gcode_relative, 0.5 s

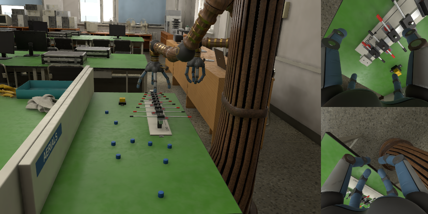R 123 -481 163, 0 0 -100, -13 99 0, 39, tips 0 -29 179, 29 0 179, 0 29 179, -29 0 179. L 420 -350 139, 0 0 -100, -13 99 0, 195, tips 0 110 179, 109 0 178, 0 -109 179, -109 0 179. Base. Camera 339 1572 624, 1 -95 -31, -100 -3 4

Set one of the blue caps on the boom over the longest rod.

T1 G91 G1 X0.0 Y-0.3 Z-0.2 A0.0 B0.0 C0.0 S38.9
T2 G91 G1 X-4.1 Y50.5 Z23.6 A-0.1 B0.0 C0.5 S160.3
T2 M100 (thumb) 0.0 -13.8 0.1
T2 M100 (index) -21.5 0.0 0.2
T2 M100 (middle) 0.0 20.9 0.3
T2 M100 (ring) 20.0 0.0 0.3
